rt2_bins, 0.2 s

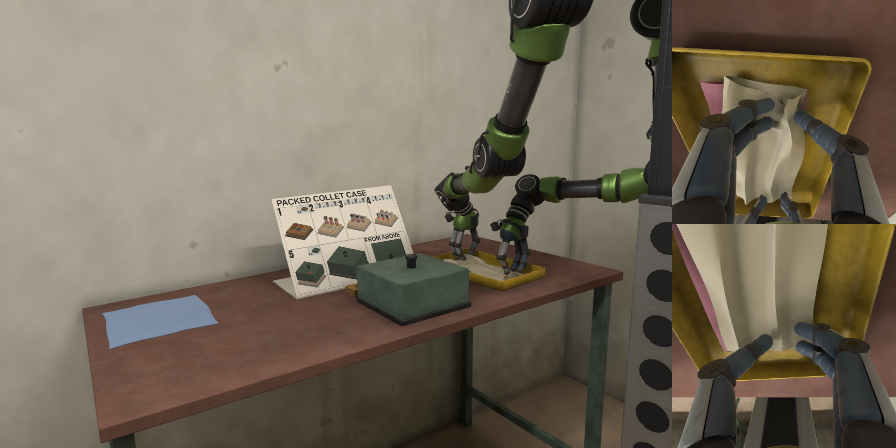R 363 -60 33, 0 2 -100, -1 -100 -2, 24, tips 0 -21 145, 12 20 147, -12 21 147. L 553 -71 34, 0 2 -100, -5 -100 -2, 22, tips 0 20 146, 12 -19 147, -12 -19 147. Base. Camera -531 1126 474, 82 -53 -20, -55 -84 -4

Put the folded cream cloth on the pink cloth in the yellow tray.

0 129 128 126 128 128 128 205 128 128 128 128 128 128 128 128 128 128 128 126 128 128 128 210 128 128 128 128 128 128 128 128 128 128 128 128
